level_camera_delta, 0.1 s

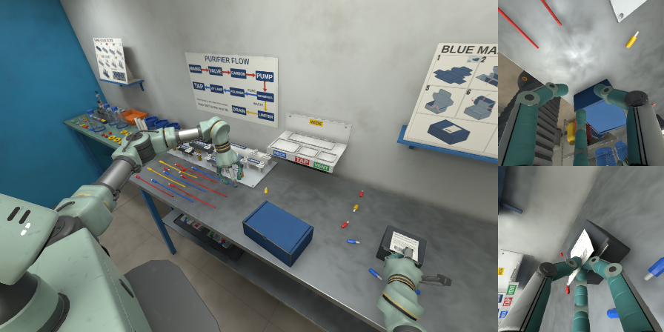R 438 681 401, 57 35 75, -21 94 -28, 0, tips 0 -7 147, 5 5 146, -7 5 146. L -113 614 729, 15 98 -14, 68 0 74, 46, tips 0 31 146, 27 -15 146, -27 -15 146. Base. Camera 784, -5 59 80, 100 8 0

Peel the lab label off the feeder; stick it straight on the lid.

R501496501t500510495i490493493m509494494 L500500500500500500501t500500500i500500500m500500500 B500500500
